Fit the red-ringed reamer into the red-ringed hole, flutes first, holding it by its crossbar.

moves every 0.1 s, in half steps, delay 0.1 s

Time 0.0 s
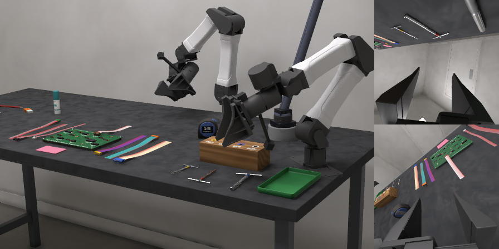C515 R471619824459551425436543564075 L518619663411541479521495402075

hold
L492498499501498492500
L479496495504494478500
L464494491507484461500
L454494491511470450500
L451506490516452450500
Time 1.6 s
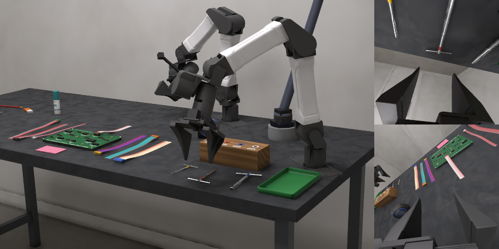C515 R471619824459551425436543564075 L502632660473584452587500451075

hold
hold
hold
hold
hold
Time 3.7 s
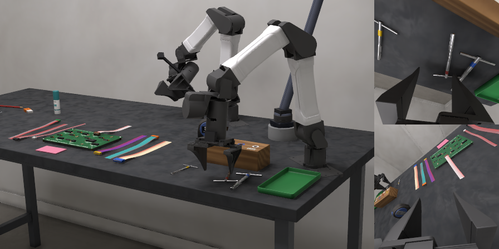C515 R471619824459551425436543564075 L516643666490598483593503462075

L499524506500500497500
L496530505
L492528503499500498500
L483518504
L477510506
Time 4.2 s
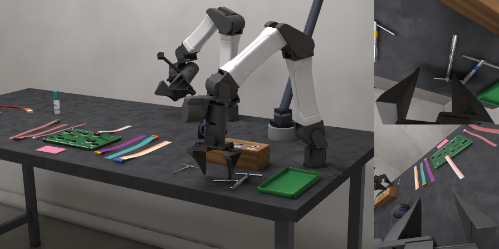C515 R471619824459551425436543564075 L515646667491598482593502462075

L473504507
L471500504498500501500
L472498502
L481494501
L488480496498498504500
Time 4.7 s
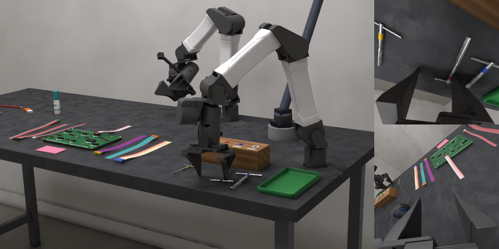C515 R471619824459551425436543564075 L512647668491598482592501462075

L496466488495498506500
L509464481492498506500
L518466473489500505500
L521478461488500504500
L524492454487500502500
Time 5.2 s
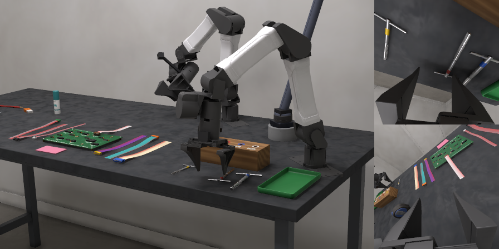C515 R471619824459551425436543564075 L512642666489597479592503462075

L523500459488500501500
L518504470491500501500
L512506482
L507508490498500501500
hold
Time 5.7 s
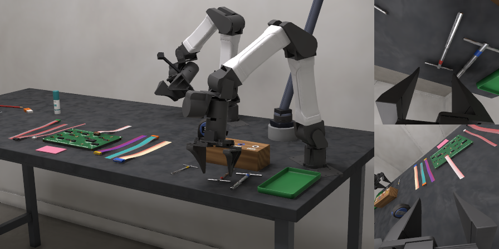C515 R471619824459551425436543564075 L516642659488596473592501462075

hold
hold
L500506500502508499500
L500512503502514496500
L500520503504512495500
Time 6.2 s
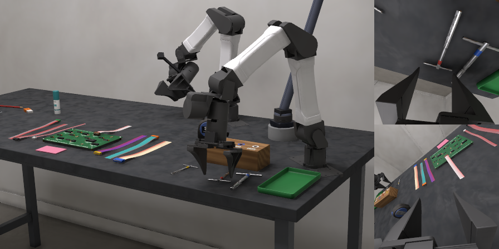C515 R471619824459551425436543564075 L516643659488596474592501460075

L503524500504508492500
L504526502504504492500
L503522500504502492500
L500516500
hold
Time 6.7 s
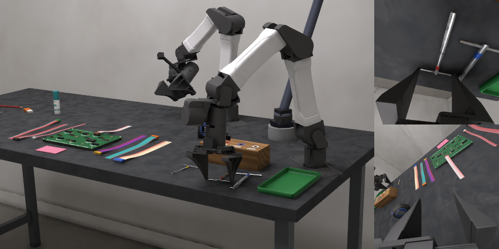C515 R471619824459551425436543564075 L517647659492597476590497456075

hold
L497508500502502499497
hold
L499510498
L502510499500500497497
L500508500
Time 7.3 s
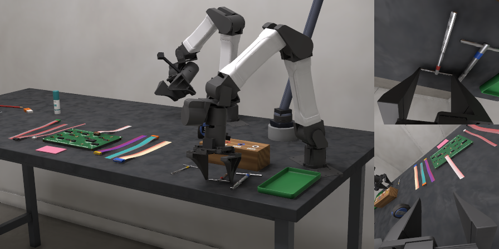C515 R471619824459551425436543564075 L516647659491597476590498456069

L502508499502500496497
hold
hold
L502508499500500497496
L502508499500500497509
hold
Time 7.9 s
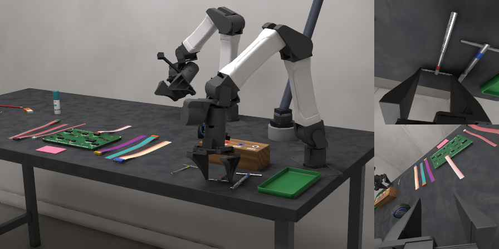C515 R471619824459551425436543564075 L516647659491597477590497456069

hold
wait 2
L497490500500500500500
L494470499498500504500
L494450502
L496434505496500505500
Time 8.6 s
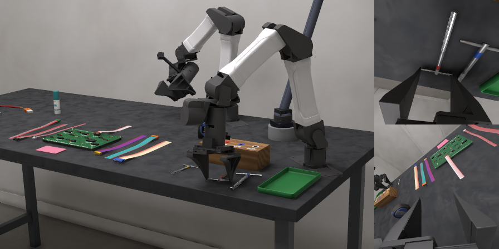C515 R471619824459551425436543564075 L516646660492597477590497456069

L503422515489500508500
L514418527481500511500
L519418538474500516500
L525424546471500518500
L535438556470500516500
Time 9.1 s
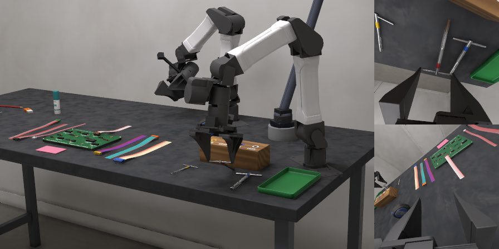C515 R471619824459551425436543564075 L518632664487594469590498456069

L538448561470500516500
L535444561468500517500
L529434555469498519500
L523432540474498518500
L517434525479500512500
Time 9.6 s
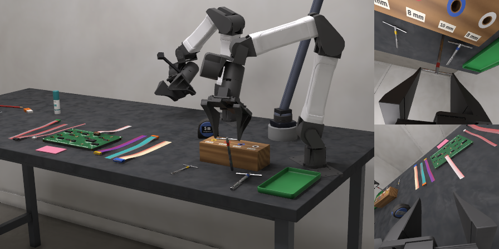C515 R471619824459551425436543564075 L523619676475583450590500456069

L505440514
L497452507493500505500
L497468502
hold
hold
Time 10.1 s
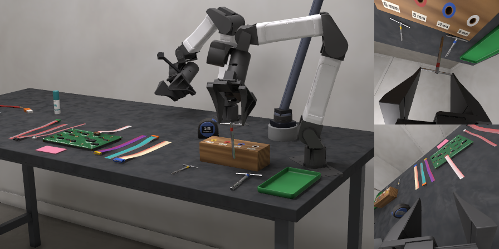C515 R471619824459551425436543564075 L526610680472578443589500455069

L496492498
L496490498497500502505
L498482501500506503500
L500472507501512504500
L502456513502522506505
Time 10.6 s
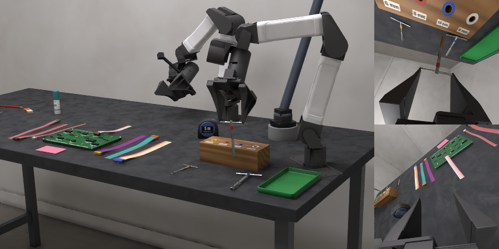C515 R471619824459551425436543564075 L526609680471577444589500454069

L504442519500528507500
L502434530500534507500
L502434540500538507500
L499444554500542507500
L499458564500542507500
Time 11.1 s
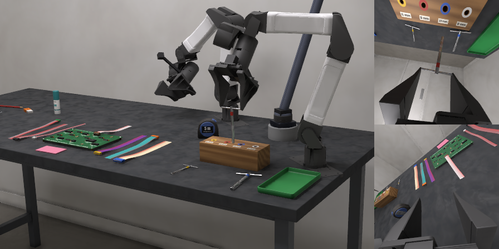C515 R471619824459551425436543564075 L527599685457576452577502436069

L499480572500542507500
L499498572501542504500
L496506564502538506500
L498514553501532504500
L499516540500524503500
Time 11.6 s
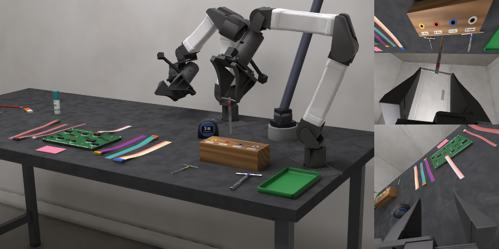C515 R471619824459551425436543564075 L526596699443575466555505417069

L499512530500518503500
L499506520
hold
hold
hold
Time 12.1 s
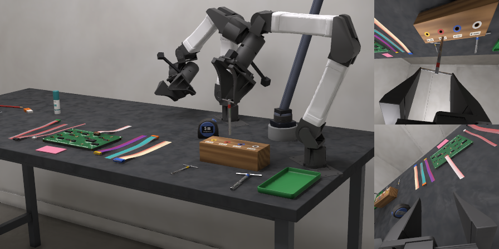C515 R471619824459551425436543564075 L526599704440574471548504412069

L492510503501502502500
L486518505502500499500
L486522505
L487522502
L491522501
L494518502
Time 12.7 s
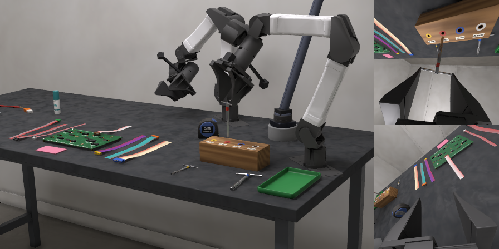C515 R471619824459551425436543564075 L525601704440575471548505412069

hold
L496508501
hold
hold
L498504501501500502500
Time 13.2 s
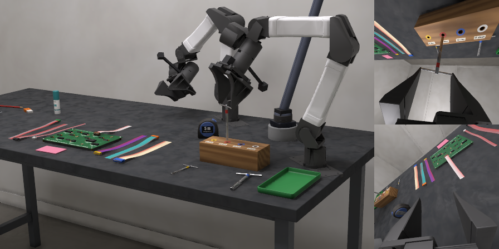C515 R471619824459551425436543564075 L524603704440575471548505412069

L500504503501500504500
L500506503
L500508500
L498510501
L498514501
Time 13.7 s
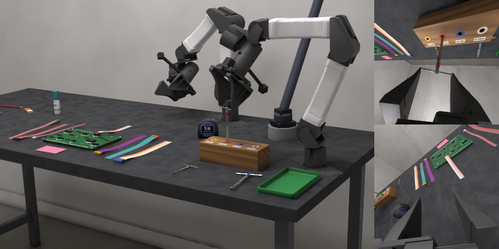C515 R471619824459551425436543564075 L524605705440575471548505412069

hold
hold
hold
hold
L500510500
L500520500501498504500
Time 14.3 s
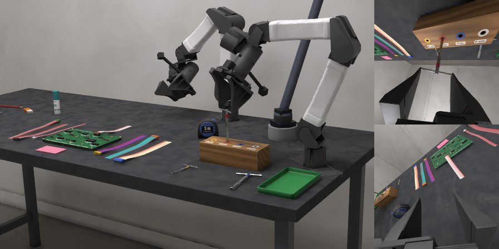C515 R471619824459551425436543564075 L524606705439574472548505412069

L498530501
L498534501
L496536501
L497534500
L500532500500500503500
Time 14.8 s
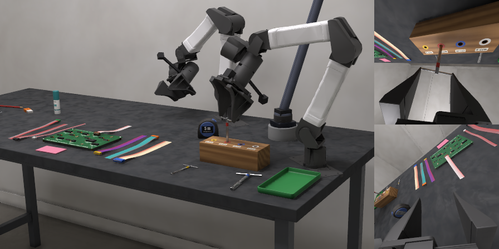C515 R471619824459551425436543564075 L524614705440574471548506413069

L503528500499500498500
L502520499
hold
hold
L500502500500500500510
L498498501
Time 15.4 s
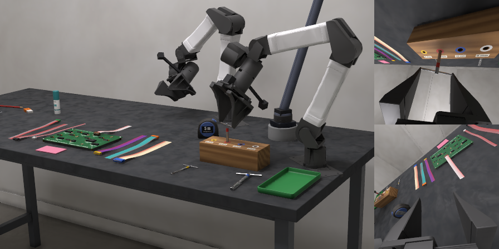C515 R471619824459551425436543564075 L524617705440574471548505413069

L497496502501500502500
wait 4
L500480503501500504500
L503464505
L516442508
L526426513
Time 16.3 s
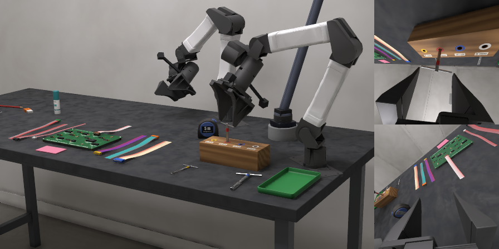C515 R471619824459551425436543564075 L525615705439574471548505413075

L538420520
L547424521498498501500
L545436519
L538448515
L521466509
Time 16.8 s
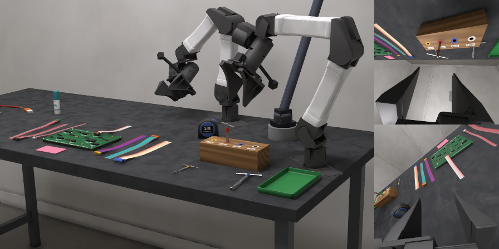C515 R471619824459551425436543564075 L533601709439574471548506413075

hold
hold
hold
hold
hold
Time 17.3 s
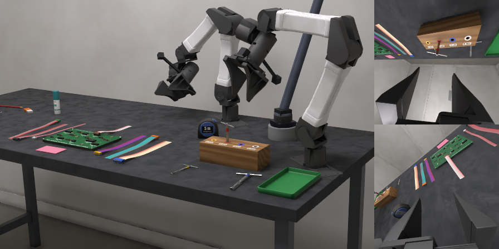C515 R471619824459551425436543564075 L535598710440574471548505413075

hold
hold
hold
hold
hold
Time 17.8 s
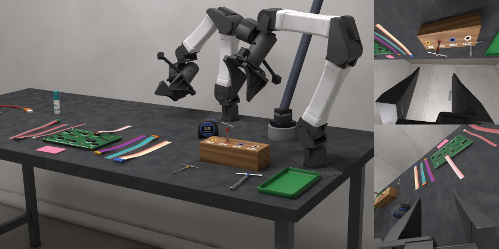C515 R471619824459551425436543564075 L535598710439574471548505413075

done
